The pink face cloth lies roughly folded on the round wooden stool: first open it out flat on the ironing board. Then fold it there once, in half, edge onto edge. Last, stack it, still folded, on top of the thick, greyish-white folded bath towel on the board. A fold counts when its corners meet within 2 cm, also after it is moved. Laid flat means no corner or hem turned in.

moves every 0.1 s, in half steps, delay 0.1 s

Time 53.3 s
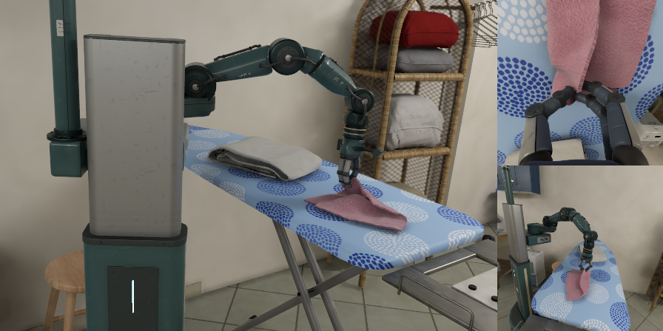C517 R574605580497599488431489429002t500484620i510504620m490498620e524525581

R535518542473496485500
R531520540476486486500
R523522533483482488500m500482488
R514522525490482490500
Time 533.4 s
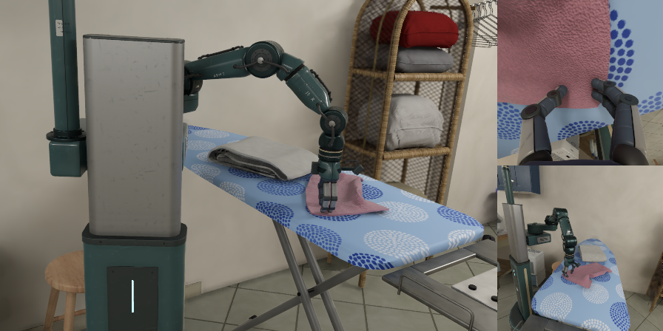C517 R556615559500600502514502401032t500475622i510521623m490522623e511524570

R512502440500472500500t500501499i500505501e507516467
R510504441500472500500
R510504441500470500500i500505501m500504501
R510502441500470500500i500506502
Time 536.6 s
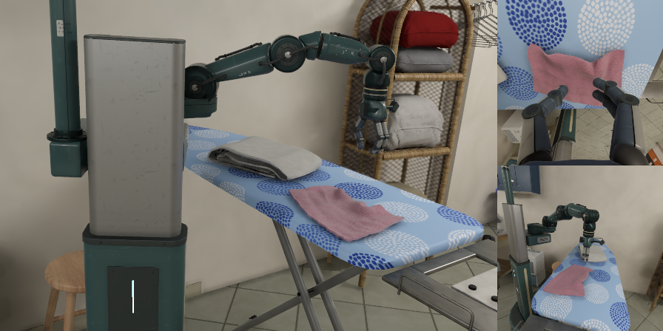C517 R581576570500600500559500419033t500476623i510524623m490524623e523520572

R493532540500494500500
R488546557500490500500e498524537
R488558570500488500500
R487562578500486500500
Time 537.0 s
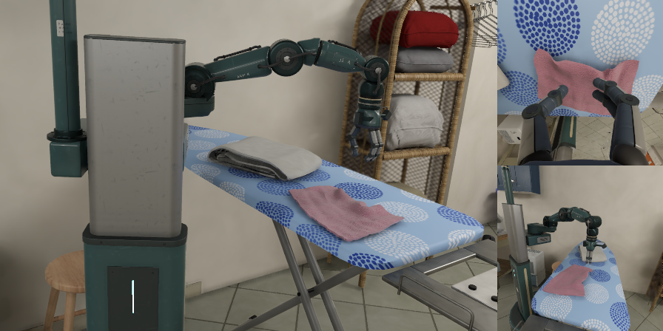C517 R580585580499600500564500423033t500476623i510524623m490524623e523523577

R488558573500486500500
R489550561499490498500
R491538545500492497500
R495524529502494499500
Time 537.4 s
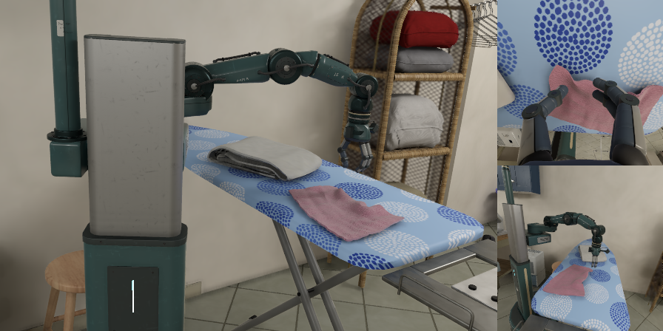C517 R578598596500600500571500429033t500476623i510524623m490524623e522530587

R497510515
R497502502
hold
hold
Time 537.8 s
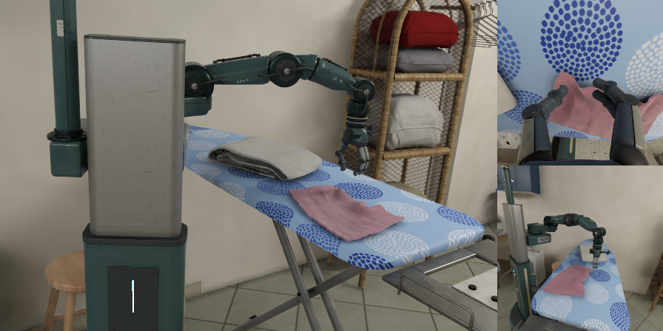C517 R578600598500600500572500430033t500476623i510524623m490524623e522531588

hold
hold
hold
R498498497
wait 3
R492500503497492500500t500492500i500507500m500508500
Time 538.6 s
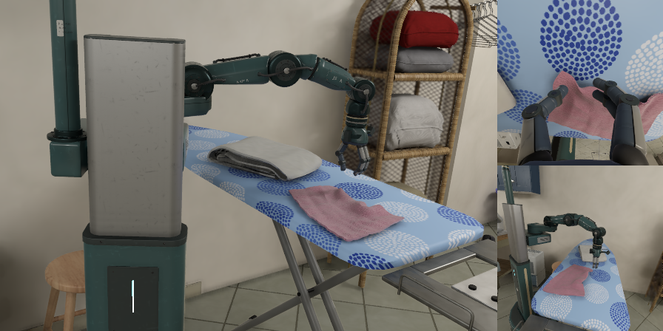C517 R578600598500600500572500430033t500476623i510524623m490524623e522531588

R486500505497482500500t500491500i500508500
R479498509496470498500
R474498512493460498500
R468498517490450497500
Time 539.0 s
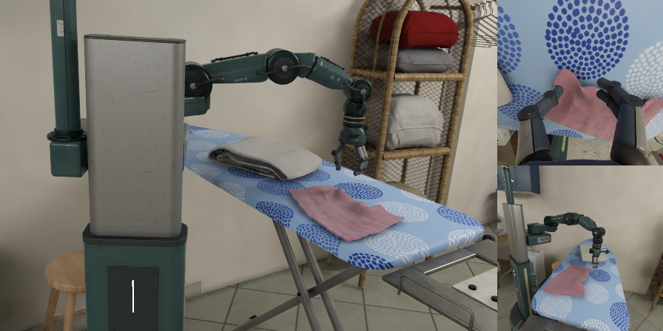C517 R575600599501600497583498444048t500468623i510531623m490531623e518528591

R466498518488444497500
R463498518488442497500
R463498518489442499500
R463498518487442500500
